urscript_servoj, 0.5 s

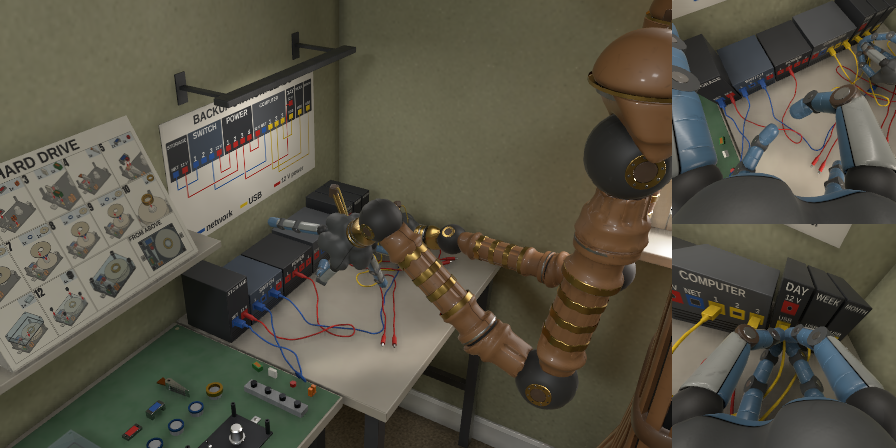R joints 80 -8 -70 88 48 -11 60, 790 -252 59, 98 -1 -19, -10 -89 -45, 1, tips 0 -10 177, 10 2 178, 0 10 179, -10 -1 178. L joints 29 2 -29 127 21 -85 114, 664 144 224, 65 -35 -67, 8 -85 52, 30, tips 0 24 162, 146 0 158, 0 -25 163, -144 0 160. Torso joints 457. Base. Camera -11 1209 1011, 46 -74 -49, -85 -52 0
servoj([1.3926, -0.1422, -1.2152, 1.5344, 0.8422, -0.1894, 1.0534]) # right
rq_move(254) # right
set_thumb([0.000, -0.010, 0.177]) # right
set_index([0.010, 0.002, 0.178]) # right
set_middle([0.000, 0.010, 0.179]) # right
set_ring([-0.010, -0.001, 0.178]) # right
servoj([0.5030, 0.0267, -0.5043, 2.2239, 0.3723, -1.4810, 1.9821]) # left
rq_move(216) # left
set_thumb([0.000, 0.024, 0.162]) # left
set_index([0.146, 0.000, 0.158]) # left
set_middle([0.000, -0.025, 0.163]) # left
set_ring([-0.144, 0.000, 0.160]) # left
set_torso([0.457])
set_base([0.000, 0.000, 0.0000])

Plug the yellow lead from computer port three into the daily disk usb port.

servoj([1.4190, -0.1253, -1.2602, 1.5188, 0.8163, -0.1724, 1.0951]) # right
rq_move(255) # right
set_thumb([0.000, 0.006, 0.168]) # right
set_index([-0.016, 0.000, 0.161]) # right
set_middle([0.000, -0.017, 0.161]) # right
set_ring([0.015, 0.000, 0.161]) # right
servoj([0.5024, 0.0301, -0.5047, 2.2181, 0.3732, -1.4791, 1.9831]) # left
set_index([0.145, 0.000, 0.158]) # left
set_middle([0.000, -0.024, 0.162]) # left
set_ring([-0.147, 0.000, 0.156]) # left
set_base([0.000, 0.000, 0.0008])
